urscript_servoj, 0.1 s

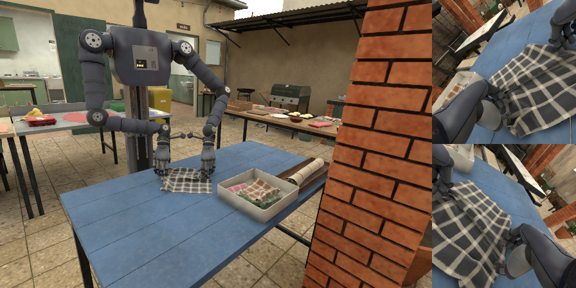R joints 15 8 -83 84 -20 -92 110, 316 6 24, 1 -2 -100, 89 -46 2, 39, tips 15 20 124, 21 73 126, 4 74 125, -13 74 122, -28 76 109. L joints 25 46 -77 91 11 -24 43, 416 179 25, 2 -1 -100, -82 57 -2, 17, tips 15 -32 123, 21 -63 125, 4 -64 125, -13 -65 122, -27 -67 109. Torso joints 914. Base. Camera 1284 -370 529, -77 55 -32, 56 82 4
servoj([0.2556, 0.1361, -1.4508, 1.4722, -0.3527, -1.6081, 1.9177]) # right
rq_move(152) # right
set_thumb([0.015, 0.020, 0.124]) # right
set_index([0.021, 0.073, 0.126]) # right
set_middle([0.004, 0.074, 0.125]) # right
set_ring([-0.013, 0.074, 0.122]) # right
set_little([-0.028, 0.076, 0.109]) # right
servoj([0.4279, 0.8092, -1.3375, 1.5868, 0.1924, -0.4176, 0.7517]) # left
rq_move(209) # left
set_thumb([0.015, -0.032, 0.123]) # left
set_index([0.021, -0.063, 0.125]) # left
set_middle([0.004, -0.064, 0.125]) # left
set_ring([-0.013, -0.065, 0.122]) # left
set_little([-0.027, -0.067, 0.109]) # left
set_torso([0.914])
set_base([0.000, 0.000, 0.0000])

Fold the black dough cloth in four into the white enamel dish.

servoj([0.2538, 0.1321, -1.4514, 1.4568, -0.3555, -1.5968, 1.9218]) # right
rq_move(153) # right
servoj([0.4244, 0.7977, -1.3360, 1.5646, 0.1886, -0.4057, 0.7502]) # left
rq_move(201) # left
set_thumb([0.015, -0.029, 0.124]) # left
set_index([0.021, -0.064, 0.126]) # left
set_middle([0.004, -0.064, 0.124]) # left
set_ring([-0.013, -0.065, 0.121]) # left
set_base([0.000, 0.000, 0.0002])
